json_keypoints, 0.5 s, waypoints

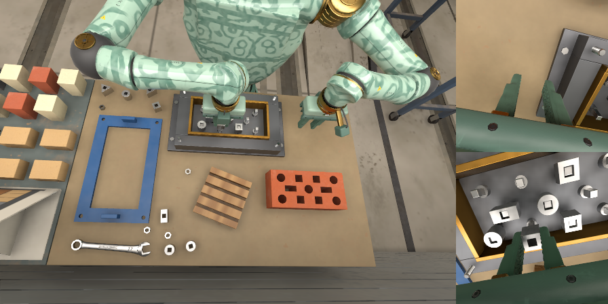R 396 -27 92, -1 0 -100, -13 99 0, 23. L 358 242 109, 1 0 -100, 12 -99 0, 31. Base. Camera 697 -24 691, -33 5 -94, -15 98 10
{"right": {"points": [397.2, -27.2, 212.4, 399.1, -48.8, 92.4, 393.5, -6.0, 92.4]}, "left": {"points": [356.7, 241.8, 228.8, 360.7, 216.4, 108.8, 354.4, 267.0, 108.7]}, "base": [0.0, 0.0, 0.000]}

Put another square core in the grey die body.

{"right": {"points": [396.6, -27.3, 196.2, 398.4, -45.2, 76.3, 394.3, -10.1, 76.2]}, "left": {"points": [356.8, 240.4, 229.5, 360.7, 215.4, 109.5, 354.0, 266.0, 109.5]}, "base": [0.1, 0.0, 0.001]}
